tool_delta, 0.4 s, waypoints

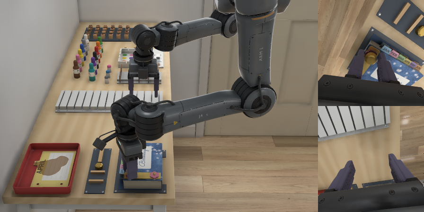R -49 749 1269, 0 100 -1, 100 0 -1, 75. L -79 808 926, 1 100 1, -36 0 93, 31. Base. Camera 872, 0 54 84, 100 -1 0

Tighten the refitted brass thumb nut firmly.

R500500500 L500500500500500391499
